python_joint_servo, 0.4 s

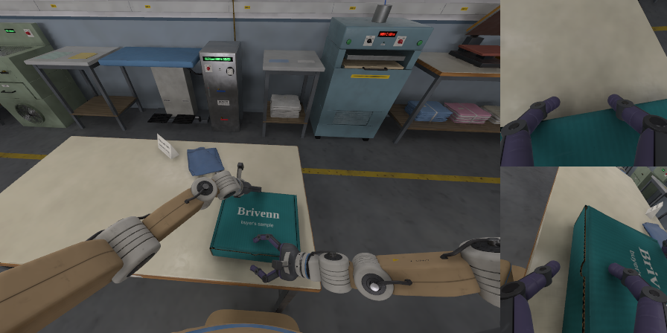R joints 49 32 -112 100 11 -15 109, 313 -1 67, 30 79 -54, 90 -6 43, 63, tips 0 -39 146, 0 40 147. L joints 40 -2 -43 51 -16 -44 142, 573 40 62, 57 -25 -78, -19 -97 18, 62, tips 0 40 146, 0 -39 147. Torso joints 605. Base. Camera 98 4 677, 70 4 -71, 6 -100 0
right.servo_j([0.853, 0.555, -1.962, 1.752, 0.197, -0.259, 1.906])
right.gripper.move(0.063)
right.move_thumb(0.000, -0.039, 0.146)
right.move_index(0.000, 0.040, 0.147)
left.servo_j([0.697, -0.036, -0.747, 0.893, -0.284, -0.764, 2.487])
left.gripper.move(0.062)
left.move_thumb(0.000, 0.040, 0.146)
left.move_index(0.000, -0.039, 0.147)
torso.move(0.605)
base.move(0.000, 0.000, 0.000)

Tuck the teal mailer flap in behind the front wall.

right.servo_j([0.836, 0.543, -1.962, 1.721, 0.203, -0.243, 1.901])
right.gripper.move(0.046)
right.move_index(0.000, 0.034, 0.147)
left.servo_j([0.696, -0.036, -0.748, 0.894, -0.283, -0.762, 2.487])
left.move_index(0.000, -0.039, 0.146)
